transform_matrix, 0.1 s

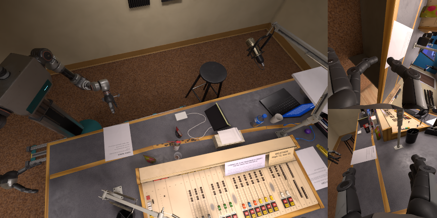R 413 -480 1257, 81 35 -46, 33 -93 -12, 126, tips 0 -75 145, 23 74 147, 0 74 147, -23 74 147. L 576 106 1029, 40 -62 -67, 35 -57 74, 21, tips 0 20 145, 23 -103 129, 0 -18 146, -23 -103 129. Base. Camera 1129 -362 2248, -11 43 -90, 97 24 0
right matrix: 0.475 0.335 0.814 0.413 0.058 -0.935 0.351 -0.480 0.878 -0.119 -0.464 1.257; gripper: 0.126; thumb: 0.000 -0.075 0.145; index: 0.023 0.074 0.147; middle: 0.000 0.074 0.147; ring: -0.023 0.074 0.147
left matrix: 0.845 0.355 0.400 0.576 0.535 -0.571 -0.623 0.106 0.007 0.741 -0.672 1.029; gripper: 0.021; thumb: 0.000 0.020 0.145; index: 0.023 -0.103 0.129; middle: 0.000 -0.018 0.146; ring: -0.023 -0.103 0.129
base: 0.000 0.000 0.000

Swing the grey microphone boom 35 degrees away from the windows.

right matrix: 0.476 0.335 0.814 0.413 0.058 -0.935 0.351 -0.480 0.878 -0.120 -0.464 1.257
left matrix: 0.845 0.355 0.400 0.577 0.535 -0.571 -0.623 0.105 0.007 0.740 -0.672 1.029; index: 0.023 -0.102 0.130; middle: 0.000 -0.019 0.146; ring: -0.023 -0.102 0.129
base: 0.004 0.002 0.002
